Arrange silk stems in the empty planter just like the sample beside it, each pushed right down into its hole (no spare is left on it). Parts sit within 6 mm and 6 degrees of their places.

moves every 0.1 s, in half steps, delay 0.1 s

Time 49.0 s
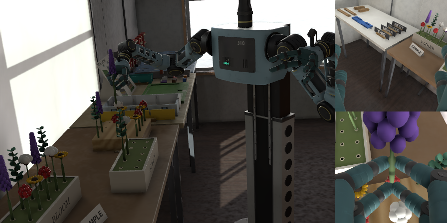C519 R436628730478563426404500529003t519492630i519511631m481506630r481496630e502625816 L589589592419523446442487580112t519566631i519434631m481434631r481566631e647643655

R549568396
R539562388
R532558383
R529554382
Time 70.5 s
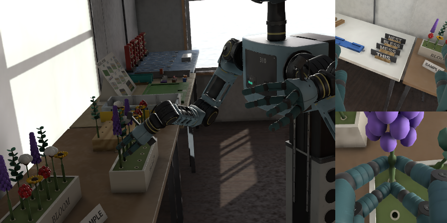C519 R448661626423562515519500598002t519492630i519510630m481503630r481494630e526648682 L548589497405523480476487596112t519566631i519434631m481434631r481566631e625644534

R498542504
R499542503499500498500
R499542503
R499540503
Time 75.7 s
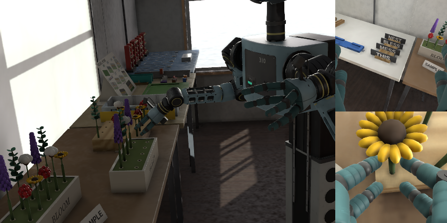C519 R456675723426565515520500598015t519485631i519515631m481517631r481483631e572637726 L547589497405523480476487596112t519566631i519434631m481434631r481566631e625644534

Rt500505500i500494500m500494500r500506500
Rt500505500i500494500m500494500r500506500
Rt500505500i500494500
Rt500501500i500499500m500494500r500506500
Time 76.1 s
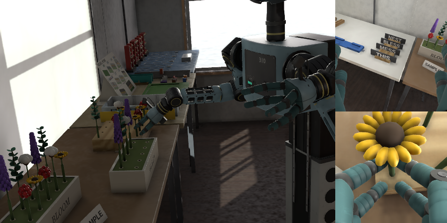C519 R456675723426565515520500598006t519489631i519511632m481512631r481488631e572637726 L547589497405523480476487596112t519566631i519434631m481434631r481566631e625644534

Ri500500499m500494500r500506500
Rm500494500r500506500
Rt500508497i500486495m500492496r500508496
Rt500514494i500477490m500483490r500517490
Rt500518490i500471484m500477484r500523484
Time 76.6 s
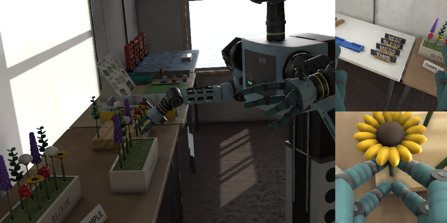C519 R456675723426565515520500598004t519490631i519511632m481506631r481494631e572637726 L547589497405523480476487596112t519566631i519434631m481434631r481566631e625644534

Rt500518491m500478486r500522486
hold
hold
Rt500509496i500485493m500489494r500511494
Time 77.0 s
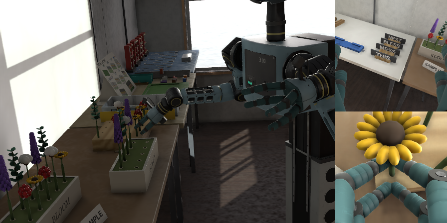C519 R456675723426566515520500598002t519491631i519510632m481505630r481495630e572637726 L547589497405523480476487596112t519566631i519434631m481434631r481566631e625644534

Rt501500500i500499500m500500499r500500499
Rt500498500i500502500m500502500r500498500
Rt500496500i500504500m500504500r500496500
Rt500490499i500509499m500510500r500490500
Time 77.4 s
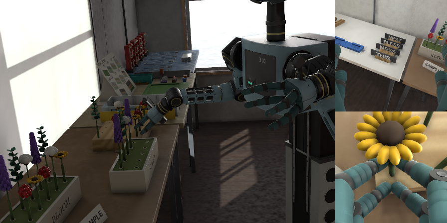C519 R456675723426565515520500598008t519489631i519512632m481508630r481492630e572637726 L547589497405523480476487596112t519566631i519434631m481434631r481566631e625644534

Rt500490500i500509499m500510501r500490501
Rt500494500i500506499m500509501r500491501
Ri500502500
Rt500501500
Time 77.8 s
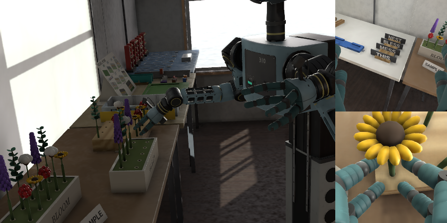C519 R456675723426565515520500598024t519480631i519520631m481518631r481482631e572637726 L547589497405523480476487596112t519566631i519434631m481434631r481566631e625644534

Ri500499500
Rm500501500r500499500
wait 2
R507500500
R511500498
R509500499
R503498501
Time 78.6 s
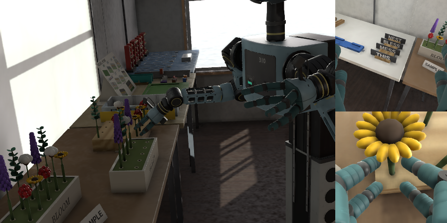C519 R457675723426566515520500598022t519481631i519519631m481519631r481481631e573637726 L547589497405523480476487596112t519566631i519434631m481434631r481566631e625644534

R498498501
hold
R500500500
hold
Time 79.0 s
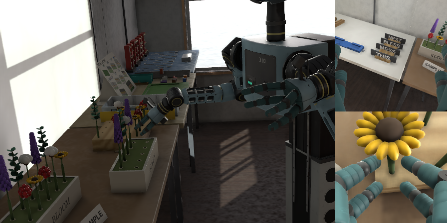C519 R457675723426565515520500598022t519481631i519519631m481519631r481481631e573637726 L547589497405523480476487596112t519566631i519434631m481434631r481566631e625644534

hold
R497500499t500504501i500494500m500495500r500505500
R493500500
Rt500504500m500495500r500505500
R497500502t500506500i500494500m500495500r500505500
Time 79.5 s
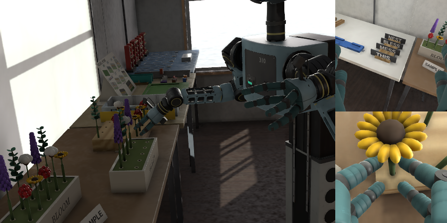C519 R456675723426565515520500598014t519485631i519514631m481515631r481485631e572637726 L547589497405523480476487596112t519566631i519434631m481434631r481566631e625644534

Rt500506500i500494500m500495500r500505500
Rt500505500m500495500r500505500
Rt500506500i500500499m500495500r500505500
Rt500501499i500500499m500495500r500505500
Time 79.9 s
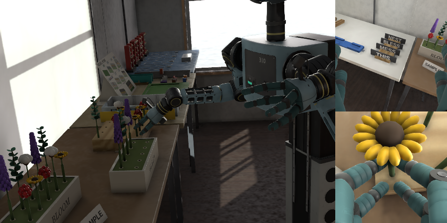C519 R456675723426565515520500598006t519490632i519512632m481509631r481491631e572637726 L547589497405523480476487596112t519566631i519434631m481434631r481566631e625644534

Rm500495500r500505500
Rt500506497i500487495m500492496r500508496
Rt500513494i500478490m500484490r500516490
Rt500518491i500472485m500477485r500523485
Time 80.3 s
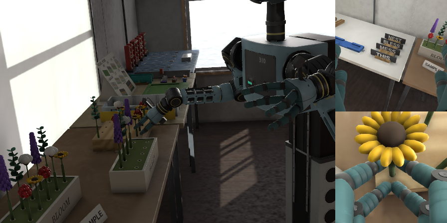C519 R455675723426566515520500598004t519491631i519511631m481506630r481494630e572637726 L547589497405523480476487596112t519566631i519434631m481434631r481566631e625644534

hold
Ri500474486r500521487
Rm500479487
R502496499e498492508
R502482499e497488511
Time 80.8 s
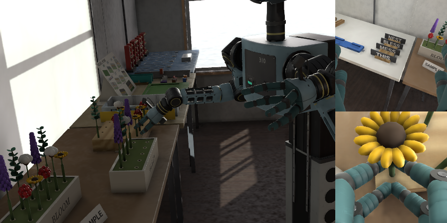C519 R455675723426566515520500598003t519491630i519510631m481505630r481495630e572637727 L547589497405523480476487596112t519566631i519434631m481434631r481566631e625644534

R502468499500498500500
R500456500
R500450500
R500450500
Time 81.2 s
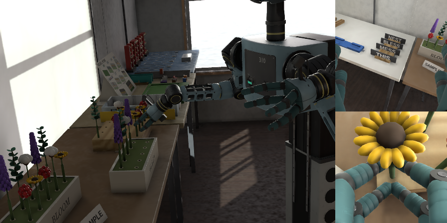C519 R455669723426566514519500598003t519491630i519510631m481505630r481495630e571635729 L547589497405523480476487596112t519566631i519434631m481434631r481566631e625644534

R502450499
R503448494500502500500
R505442481500504500500e488494507
R510436453500510500500e479502503
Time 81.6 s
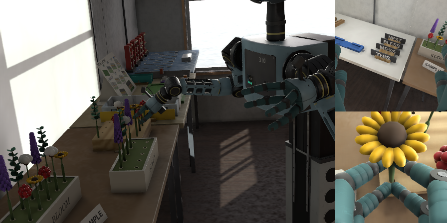C519 R456660722426566515520500598003t519492630i519510631m481505630r481495630e570633730 L547589497405523480476487596112t519566631i519434631m481434631r481566631e625644534

R516434424500518500500e461510497
R524448396500524500500e445520488
R529466382500528500500e429526481
R534488374500528500500e423534466
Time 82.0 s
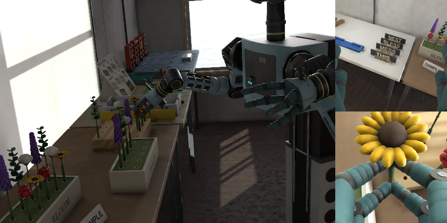C519 R459650709428566523530500595003t519492630i519510631m481505630r481495630e562636729 L547589497405523480476487596112t519566631i519434631m481434631r481566631e625644534

R536502373500526500500e429552437
R537502372500514500500e446562414
R534498370498500501500e462564402
R524494369498486501500e473558398
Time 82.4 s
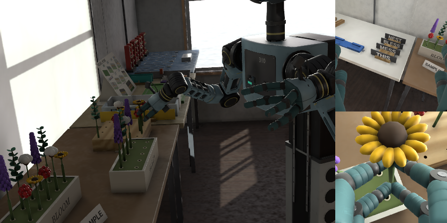C519 R465650687432565533543499590003t519492630i519510631m481505630r481495630e552646716 L547589497405523480476487596112t519566631i519434631m481434631r481566631e625643534

R514498367497480499500e471544409
R503504369499476498500
R494510370499476498500
R487518374500476500500
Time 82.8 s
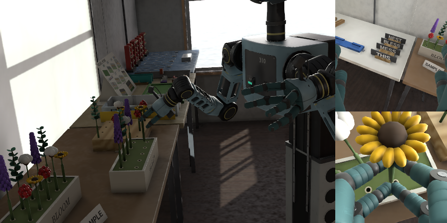C519 R467649663429565525532499595003t519492630i519510631m481505630r481495630e546652701 L547589497405523480476487596112t519566631i519434631m481434631r481566631e625644534

R486520379498480501500e465508435
R486524404498484501500
R488522431497488499500
R492516463
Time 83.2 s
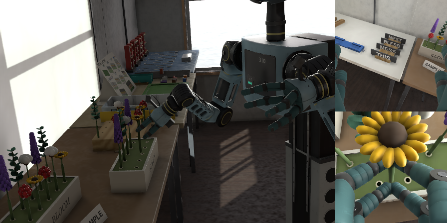C519 R465652645426565518523499597003t519492630i519510631m481505630r481495630e541653692 L547589496405523480476487596112t519566631i519434631m481434631r481566631e625644534

hold
hold
hold
R500500504500498500500
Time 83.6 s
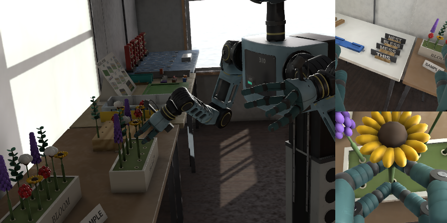C519 R464655640426566515520500598003t519492630i519510631m481505630r481495630e540653689 L547589497405523480476487596112t519566631i519434631m481434631r481566631e625644534

hold
hold
hold
hold
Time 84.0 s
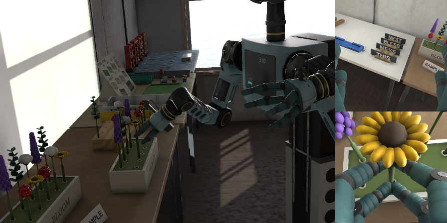C519 R464655640426566515519500598003t519492630i519510631m481505630r481495630e540653690 L547589497405523480476487596112t519566631i519434631m481434631r481566631e625644534

hold
R502500503
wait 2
R501502506
R501506509
R500512507
R500516504
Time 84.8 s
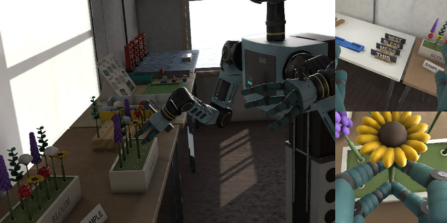C519 R464656641426566515519500598003t519492630i519510631m481505630r481495630e541653691 L547589497405523480476487596112t519566631i519434631m481434631r481566631e625644534

R501518502
R501516502
R501510502
hold
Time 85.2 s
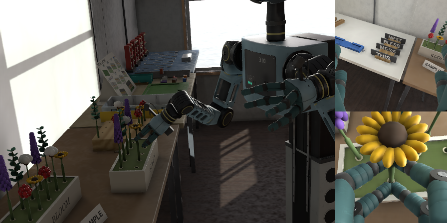C519 R464658641426566515519500598002t519492630i519510631m481505630r481495630e542654691 L547589497405523480476487596112t519566631i519434631m481434631r481566631e625644534

hold
R501508502t499519490i500469481m500475483r500525483
R501514502t499526484i500460469m500466472r500534472
R501524502t499527483i500459468m500465471r500535471
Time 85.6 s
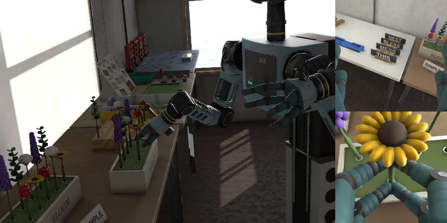C519 R464659641426565515519500598002t519492630i519510631m481505630r481495629e543654691 L547589497405523480476487596112t519566631i519434631m481434631r481566631e625644534

R499532503m500465471r500535471
R499538503i500459468e506500510
R497542502
R497544502
